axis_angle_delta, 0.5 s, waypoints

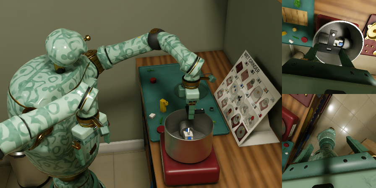R 312 -229 327, 1 0 -100, -29 -96 0, 110. L 542 137 268, -2 0 -100, 37 -93 -1, 67. Base. Camera 767 -914 1091, -31 76 -57, 94 34 -6

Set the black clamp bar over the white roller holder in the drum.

right position: 0.0 0.0 0.0; rotation: 0.98 0.19 0.00 0.1
left position: 1.4 -2.6 -3.5; rotation: -0.36 -0.77 0.54 0.9; gripper: 5.8
base: 0.0 0.0 0.0
